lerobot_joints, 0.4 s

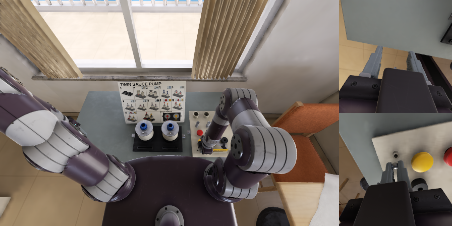R joints 5 14 82 91 0 -7 -94, 257 -206 27, 0 0 -100, 100 -1 0, 12. L joints 52 30 5 118 0 27 -51, 275 466 214, -1 -1 -100, 2 -100 1, 54. Torso joints 804. Base. Head 0 58. Camera 11 1 857, 53 0 -85, 0 -100 0
{"right_j1.pos": 5.0, "right_j2.pos": 13.7, "right_j3.pos": 81.6, "right_j4.pos": 91.2, "right_j5.pos": -0.1, "right_j6.pos": -6.8, "right_j7.pos": -94.4, "right_grip.pos": 13, "left_j1.pos": 52.5, "left_j2.pos": 30.4, "left_j3.pos": 4.8, "left_j4.pos": 118.3, "left_j5.pos": 0.3, "left_j6.pos": 27.1, "left_j7.pos": -51.3, "left_grip.pos": 57, "t1.pos": 803.7, "forward.pos": 0.0, "left.pos": 0.0, "turn_left.pos": 0.0, "pan.pos": 0.1, "tilt.pos": 58.1}

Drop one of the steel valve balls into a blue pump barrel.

{"right_j1.pos": -9.5, "right_j2.pos": 9.8, "right_j3.pos": 65.4, "right_j4.pos": 106.9, "right_j5.pos": 2.3, "right_j6.pos": -2.0, "right_j7.pos": -69.2, "right_grip.pos": 0, "left_j1.pos": 52.5, "left_j2.pos": 28.7, "left_j3.pos": 9.0, "left_j4.pos": 116.0, "left_j5.pos": 0.3, "left_j6.pos": 26.9, "left_j7.pos": -51.4, "left_grip.pos": 57, "t1.pos": 806.9, "forward.pos": 0.0, "left.pos": 0.0, "turn_left.pos": 0.0, "pan.pos": 0.1, "tilt.pos": 58.1}
